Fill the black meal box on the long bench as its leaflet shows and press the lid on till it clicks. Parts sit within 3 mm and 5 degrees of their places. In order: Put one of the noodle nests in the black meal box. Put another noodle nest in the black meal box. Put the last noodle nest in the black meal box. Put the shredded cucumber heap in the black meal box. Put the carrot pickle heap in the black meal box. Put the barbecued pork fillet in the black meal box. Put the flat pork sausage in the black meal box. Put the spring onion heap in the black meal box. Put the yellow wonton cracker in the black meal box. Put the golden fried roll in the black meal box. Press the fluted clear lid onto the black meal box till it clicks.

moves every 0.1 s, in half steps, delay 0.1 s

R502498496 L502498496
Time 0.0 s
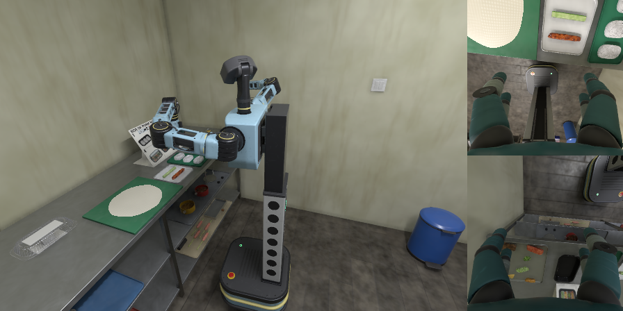C527 R516634678500600500473500404112t519434631i519566631m481566631r481434631e559572615 L415629542500600500527500596112t519566631i519434631m481434631r481566631e423588467

R502492496 L502494496
R502480496e497484502 L503482498e501482504
R502462499e497468502 L502464499e501466504
R502444499e497452502 L502444499e501450504
R502434499e497446502 L502436496e501442504
R502436496e498444501 L502436496e502442503
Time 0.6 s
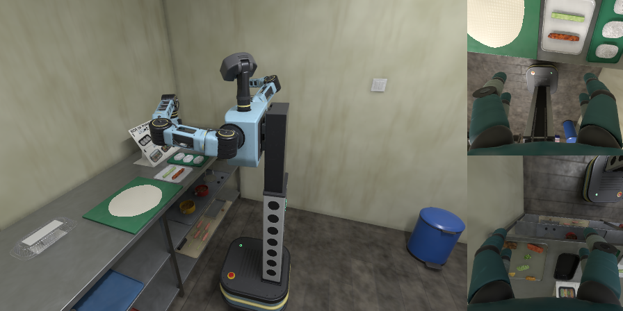C527 R516628679500600500473500404112t519434631i519566631m481566631r481434631e559565615 L415622542500600499527500596112t519566631i519434631m481434631r481566631e424581467

R502442496e498446501 L502442496e501444502
R502444496e498448501 L500444497e500446503
R500450497e498450504 L500450497e500448503
R500462497e498454504 L500464497e498456501
hold
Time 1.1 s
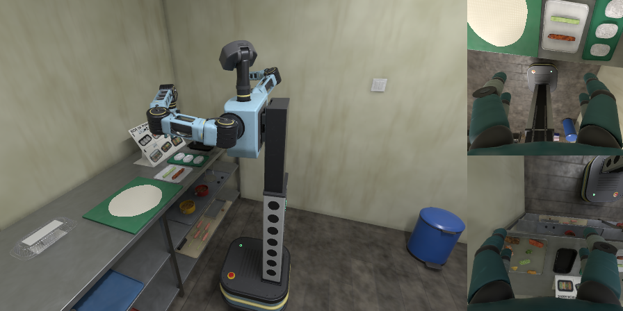C527 R516616678500600500473500404112t519434631i519566631m481566631r481434631e559554615 L415611542500600499527500596112t519566631i519434631m481434631r481566631e423570467

L503492498
hold
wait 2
L502498496
hold
L502500496502498499500
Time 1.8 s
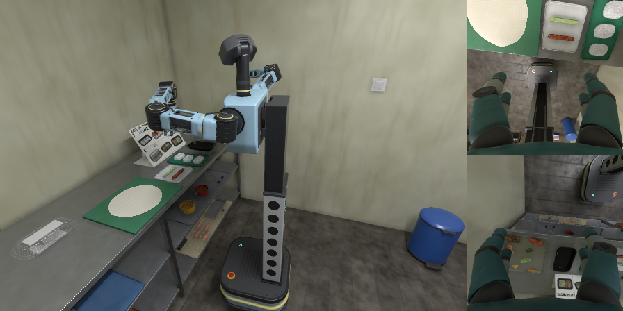C527 R516615678500600500473500404112t519434631i519566631m481566631r481434631e559553615 L415609542500600499527500596112t519566631i519434631m481434631r481566631e423568467

L502504496505496496500e498514497
L502510496508490491500e495528494
L499516493512482486500e492550481
L496524488518472481500e489570473
L488530479522460476500e492590463
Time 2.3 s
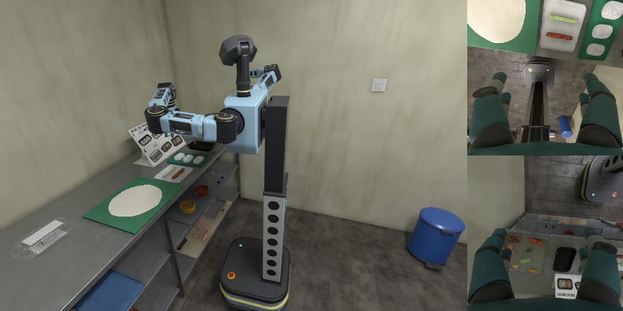C527 R516615678500600500473500404112t519434631i519566631m481566631r481434631e559553615 L415611542504600503522496597112t519566631i519434631m481434631r481566631e423572466

L481540469524450469500e498608451
L467548455523438464500e509622443
L455562436522426463500e520630431
L442576413518414461500e536636419
L436592385510404461500e554636410
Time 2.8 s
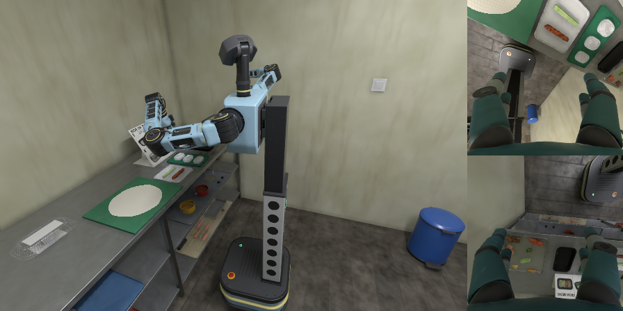C527 R516615678500600500473500404112t519434631i519566631m481566631r481434631e559553615 L409620535521594527477478595112t519566631i519434631m481434631r481566631e424600451

R503498498 L433608355502394460500e571630402
L435620325493388462500e588618396
L445630297485384464500e602600390
L460630273475384468500e611580388
L479622255466386473500e615556390
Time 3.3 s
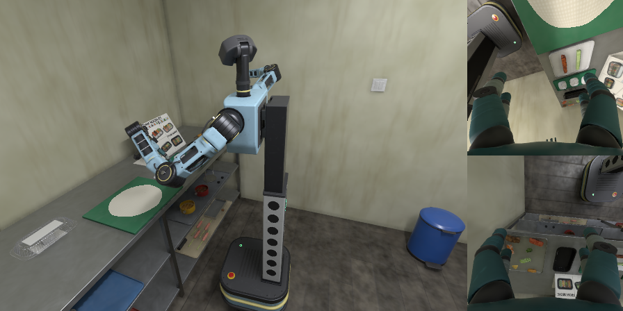C527 R516615678500600500473500404112t519434631i519566631m481566631r481434631e559553615 L396644503518588543413494549112t519566631i519434631m481434631r481566631e442624429

L499606248460392478500e614536396
L514586251454400483500e609514402
L525564262452410487500e599498413
L533542282453422491500e588486424
L535524308456434496500e574480435
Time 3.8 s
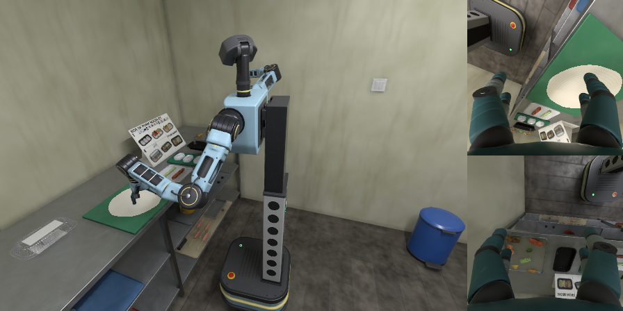C527 R516615678500600500473500404112t519434631i519566631m481566631r481434631e559553616 L396662457505596529402511482112t519566631i519434631m481434631r481566631e461628412

L533508340460446498500
L527498375467458500500
L521494410474470500500
L513494445483482501500
L506496472
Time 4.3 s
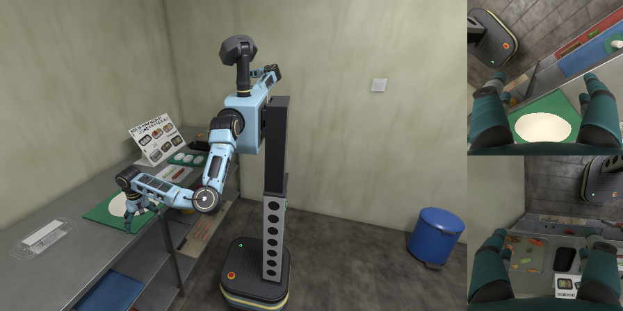C527 R516615678500600500473500404112t519434631i519566631m481566631r481434631e559553616 L402665423500600503418502443112t519566631i519434631m481434631r481566631e475624401

hold
hold
L502500499
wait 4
L502500499
L503500498
hold
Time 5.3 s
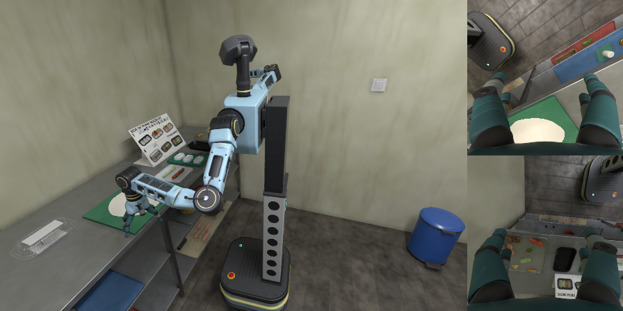C527 R516615678500600500473500404112t519434631i519566631m481566631r481434631e559553616 L402664420500600500419500442112t519566631i519434631m481434631r481566631e475623400

hold
hold
B500500499
B501498494
B503495486
B505492476
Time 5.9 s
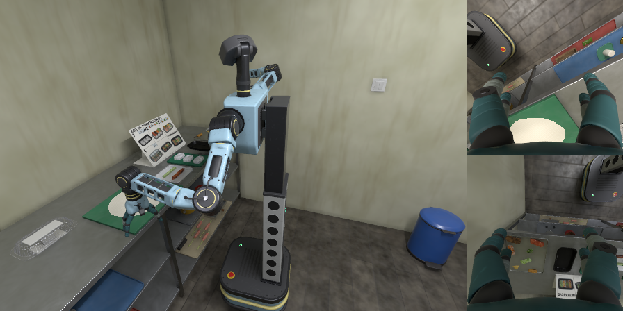C527 R519614679500600500471500404112t519434631i519566631m481566631r481434631e561553616 L401664423500600501418500443112t519566631i519434631m481434631r481566631e473623402

B507489466
B509486457
B511483449
B512480442
B513478435
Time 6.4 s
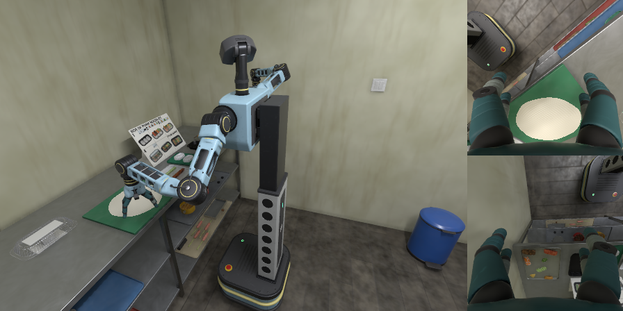C527 R547615686500600500455500411112t519434631i519566631m481566631r481434631e577553617 L387665455500600500409500458112t519566631i519434631m481434631r481566631e454623421

B514476430
B515475425
B516474422
B516473420
B516472420
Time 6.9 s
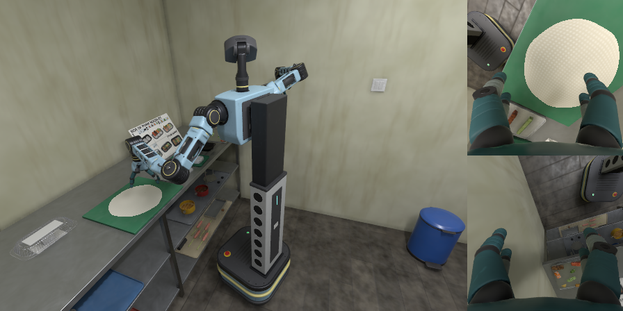C527 R590615689500600500434500425112t519434631i519566631m481566631r481434631e599553614 L376664505500600500402500483112t519566631i519434631m481434631r481566631e435623451

B515472420
B515473421
B515475424
B514476429
L498500497500500500500 B513478434
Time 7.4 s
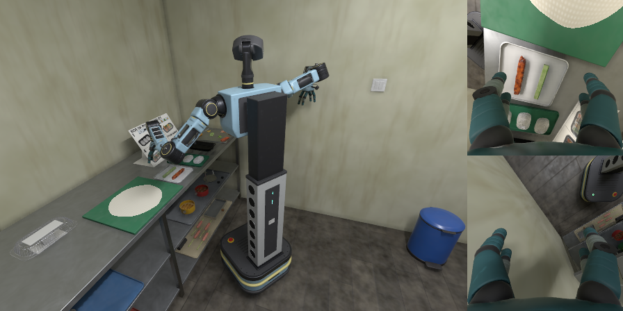C527 R643615675500600500414500450112t519434631i519566631m481566631r481434631e630553600 L382664569500600500401500515112t519566631i519434631m481434631r481566631e420623504

B512480440
L500500497 B511483447
B509485456
B508488464
B506491473
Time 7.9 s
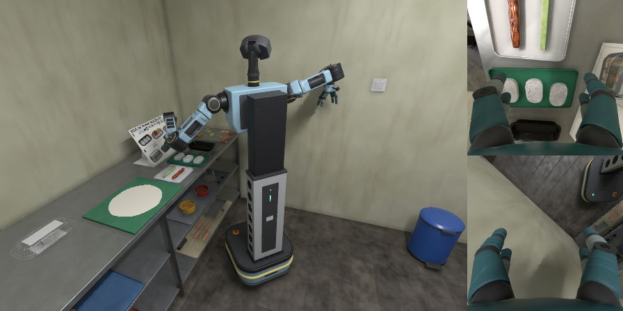C527 R671615660500600500406500467112t519434631i519566631m481566631r481434631e644553588 L395664605500600500406500533112t519566631i519434631m481434631r481566631e420623534

B504495483
B501498493
hold
hold
hold
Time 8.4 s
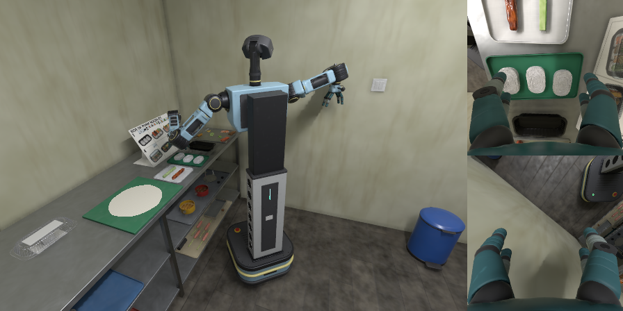C527 R675615656500600500405500470112t519434631i519566631m481566631r481434631e646553586 L397664610500600500407500536112t519566631i519434631m481434631r481566631e420623538

hold
L520504502t500495500i500505500m500505500r500495500e498494494
L539510505t500488500i500512500m500512500r500488500e493488488
L566520507t500488500i500512500m500512500r500488500e488480484
L585526508t500489500i500511500m500511500r500489500e493488488
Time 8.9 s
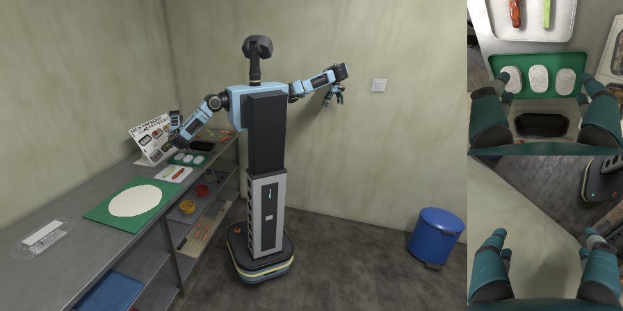C527 R675615657500600500405500470112t519434631i519566631m481566631r481434631e646553586 L402666611500600500407500536095t519555631i519444631m481444631r481556631e419622537

L599530509t500489500i500511500m500511500r500489500
L603532511t500489500i500511500m500511500r500489500
L597534511t500498500i500501500m500501500r500499500
L586534509t500493500i500512500m500512500r500488500
L567532508502498499500t500497500i500504500m500504500r500496500
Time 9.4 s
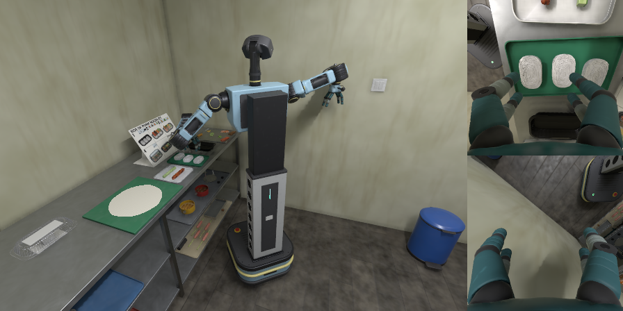C527 R675615657500600500405500470112t519434631i519566631m481566631r481434631e646553586 L420672613499600500407499536074t519545631i519454632m481454632r481546632e420623537

L551530506
L530522502t500492499i500510499m500510499r500490499
Lt500484497i500523496m500523496r500477496
Lt500502500i500499500m500499500r500501500
hold
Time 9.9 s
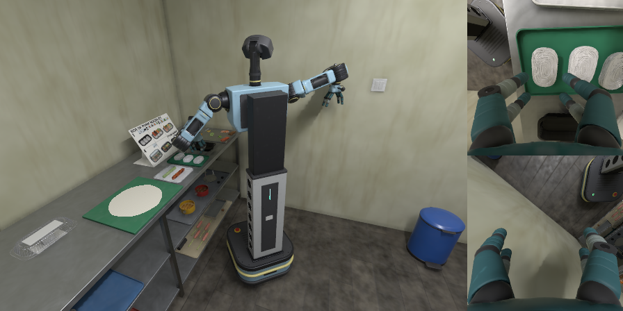C527 R675615657500600500405500470112t519434631i519566631m481566631r481434631e646553586 L429677614500600500406500535043t519531630i519472630m481472630r481528630e424627538

Lt500509501
Li500494500m500494500r500506500
L498506497
L497524492
L495544486
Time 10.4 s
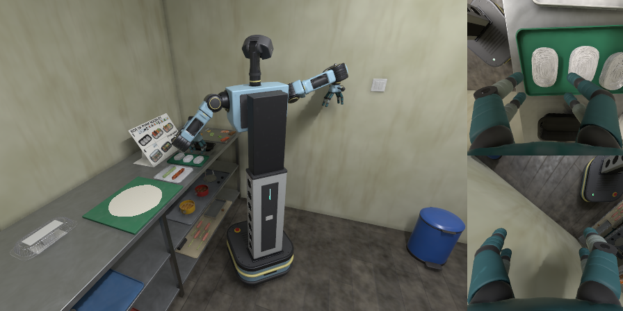C527 R675615657500600500405500470112t519434631i519566631m481566631r481434631e646553586 L429677614500600500406500535064t519540631i519460631m481460631r481540631e424627538

L495562484
L495568486500500500500
L495562491
L498548494
L500528497500500500500
